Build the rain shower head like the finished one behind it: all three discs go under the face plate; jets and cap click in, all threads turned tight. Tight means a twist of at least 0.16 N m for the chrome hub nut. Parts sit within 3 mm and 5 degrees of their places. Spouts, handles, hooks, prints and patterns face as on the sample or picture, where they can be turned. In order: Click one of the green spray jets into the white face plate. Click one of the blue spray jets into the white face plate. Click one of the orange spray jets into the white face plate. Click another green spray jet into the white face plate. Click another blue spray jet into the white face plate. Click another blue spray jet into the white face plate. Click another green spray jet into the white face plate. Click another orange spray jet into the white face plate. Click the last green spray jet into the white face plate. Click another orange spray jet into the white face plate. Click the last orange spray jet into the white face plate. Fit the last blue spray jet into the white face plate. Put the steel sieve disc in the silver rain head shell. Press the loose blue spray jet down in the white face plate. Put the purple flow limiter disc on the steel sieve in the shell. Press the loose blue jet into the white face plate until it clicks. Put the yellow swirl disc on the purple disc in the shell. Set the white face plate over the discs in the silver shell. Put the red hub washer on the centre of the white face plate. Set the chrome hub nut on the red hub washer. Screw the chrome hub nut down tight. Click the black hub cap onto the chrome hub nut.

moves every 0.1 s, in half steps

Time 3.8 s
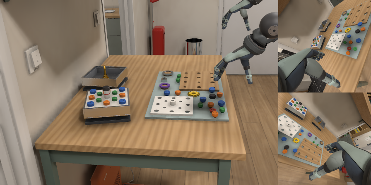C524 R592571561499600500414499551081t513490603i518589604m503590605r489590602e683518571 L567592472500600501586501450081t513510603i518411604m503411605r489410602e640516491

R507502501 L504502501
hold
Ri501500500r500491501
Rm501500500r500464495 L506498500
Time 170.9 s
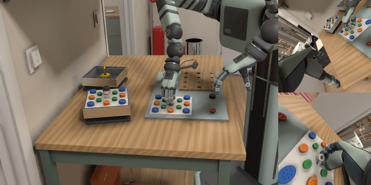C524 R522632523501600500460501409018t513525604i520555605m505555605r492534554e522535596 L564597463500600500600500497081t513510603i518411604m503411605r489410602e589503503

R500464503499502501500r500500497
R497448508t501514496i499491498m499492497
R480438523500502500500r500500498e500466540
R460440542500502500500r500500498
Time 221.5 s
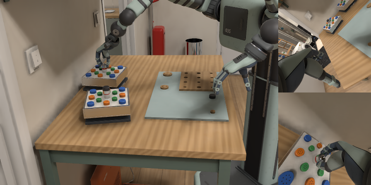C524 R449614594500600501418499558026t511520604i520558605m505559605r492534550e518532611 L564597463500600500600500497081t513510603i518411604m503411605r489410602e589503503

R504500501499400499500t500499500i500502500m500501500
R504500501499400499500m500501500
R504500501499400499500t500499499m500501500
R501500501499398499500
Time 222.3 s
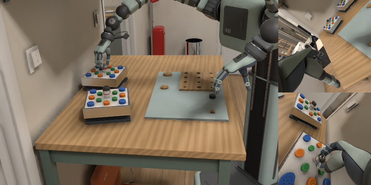C524 R449614595500600500446500416029t512518604i520560605m505560605r492534553e519531641 L564596463500600500600500497081t513510603i518411604m503411605r489410602e589503503

R500498500499406501500m500496500
R503500500500450500500t501504500m500496500
R506500500500506500500t501504499m500499499
R507498499500558500500t501510498i499495499m500497499r500500497e516470518
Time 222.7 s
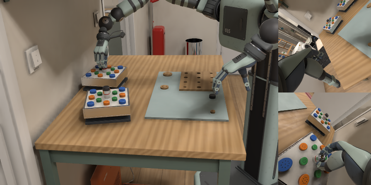C524 R449615595500600500464500407025t512520604i520557606m505557605r492534556e517536639 L564596463500600500600500497081t513510603i518411604m503411605r489410602e589503503

R506498500500592500500t501512497m500496498
R506498500500604500500t501512497i499494498m500494498
R503498500501606501500t502512497i499493498m500493498r500500498
R503498500501606501500t502513497i499492498m500491497r500500498
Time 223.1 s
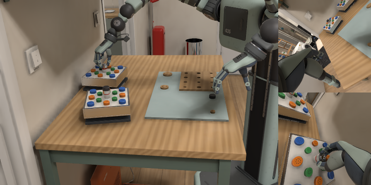C524 R449615594500600500414500450022t512522604i520557605m505557605r492534553e521528640 L564596463500600500600500497081t513510603i518411604m503411605r489410602e589503503

R504496499501606501500t502514496r500500498
R504496499501606501500t502515496i498492498m500491497r500500498
R503496497500606500500r499500498
R501496499500606500500r499500498
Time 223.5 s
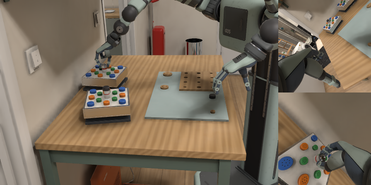C524 R449615594500600500407500536022t512522604i520556605m506557605r492534550e519527622 L564596463500600500600500497081t513510603i518411604m503411605r489410602e589503503

R501496499501606501500m499491497r500501498
R503496497501584501500
R504496499499554501500
R504496499499526501500t503515496i499492498r500501499
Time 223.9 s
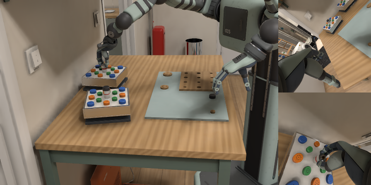C524 R449615594500600500438500579022t511522604i520556605m505557605r492535548e519538602 L564597463500600500600500497081t513510603i518411604m503411605r489410602e589503503

hold
hold
hold
R504496499500502500500t502512497i499493498m500492497
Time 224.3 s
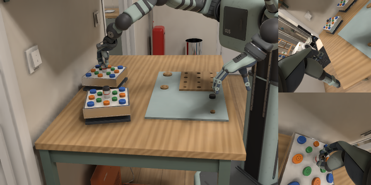C524 R449615594499600500439500580022t512523604i520557605m505557605r492536547e519539601 L564596463500600500600500497081t513510603i518411604m503411605r489410602e589503503

R504496499500500500500t501505499i500497499m500497499
R503496500500474497500t500499500i500501500m499500500
R501496501500446497500m500501500e503448554
R503498503499430499500t500499500
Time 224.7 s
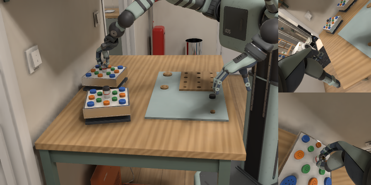C524 R449614594500600501422500562025t512521604i520558606m504559606r492536547e519534606 L564596463500600500600500497081t513510603i518411604m503411605r489410602e589503503

R504500504499416499500t500499500i500501500
R504500504499404499500t499497500i500503500m500502500
R503500503497400500500i500503500m500503500
R503500503497400500500t500498500
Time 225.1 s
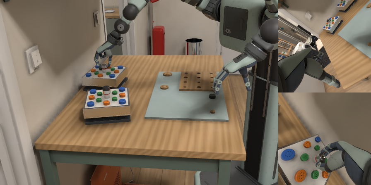C524 R450615594500600500400500496031t511518604i520561606m505562606r492536547e521525626 L564596463500600500600500497081t513510603i518411604m503411605r489410602e589503503

R501498501499398499500m500501500r500499503
R501498501500396500500t501499500m500499500r500499504
R499498501499398501500r500499505
R499500501499396499500t501501501i500497500m501498500r500499506
